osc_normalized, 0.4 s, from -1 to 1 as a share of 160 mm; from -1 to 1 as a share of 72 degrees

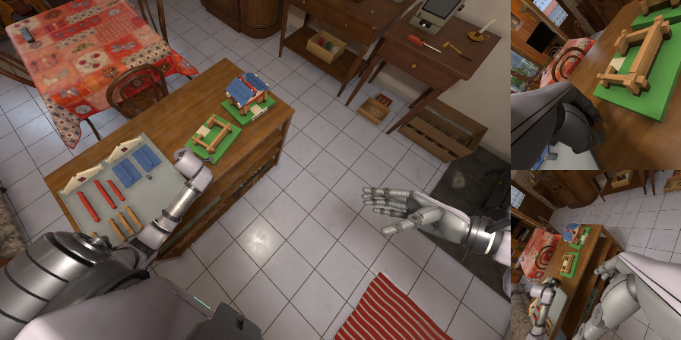R 399 -174 427, -50 80 -33, 77 24 -59, 96, tips 15 -12 123, 26 105 124, 5 106 125, -16 106 122, -40 102 103. L 353 441 77, -11 8 -99, -54 -84 -1, 8, tips 15 -34 124, 21 -57 126, 5 -58 125, -11 -40 60, -27 -37 55. Base. Head 30 69. Camera 208 28 837, 31 18 -93, 50 -87 0

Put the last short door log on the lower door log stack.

[0.000, 0.000, 0.000, 0.000, 0.000, 0.000, -1.00, 0.000, 0.000, 0.000, 0.000, 0.000, 0.000, 0.000, 0.000, 0.000, 0.000, 0.000, 0.000, 0.000, 0.000, 0.000, 0.628, 0.314, 0.141, 0.006, -0.092, 0.307, 1.00, 0.000, 0.000, 0.000, 0.000, 0.000, 0.000, 0.000, 0.000, 0.000, 0.000, -0.006, -0.010, 0.000, -0.006, -0.012, 0.000, 0.000, 0.000, 0.000, 0.000]
